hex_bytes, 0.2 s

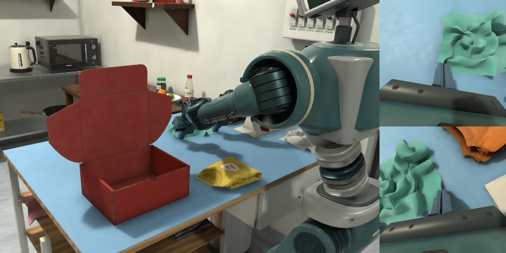R 137 553 1536, -23 84 50, 92 2 40, 2. L -21 548 1418, -25 82 52, 91 1 42, 2. Base. Camera 570, 1 33 94, 100 -3 0

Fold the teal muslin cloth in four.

805803803800800800FFF80080180E800800800FFF800800800
